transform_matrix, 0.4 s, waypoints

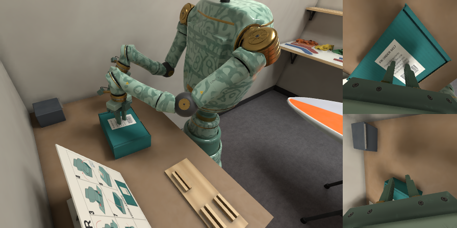R 507 -170 918, 49 7 -87, -72 -53 -45, 30. L 502 12 865, 1 0 -100, -79 -61 -1, 25. Base. Camera 585 665 1422, -36 -69 -62, -91 40 8
right matrix: 0.497 -0.717 0.488 0.507 -0.842 -0.534 0.073 -0.170 0.208 -0.447 -0.870 0.918; gripper: 0.030
left matrix: 0.613 -0.790 0.010 0.502 -0.790 -0.613 0.002 0.012 0.004 -0.009 -1.000 0.865; gripper: 0.025
base: 0.000 0.000 0.000

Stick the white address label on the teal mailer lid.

right matrix: 0.518 -0.701 0.490 0.515 -0.825 -0.560 0.071 -0.178 0.224 -0.441 -0.869 0.918
left matrix: 0.618 -0.786 0.009 0.470 -0.786 -0.618 0.000 0.008 0.005 -0.007 -1.000 0.875
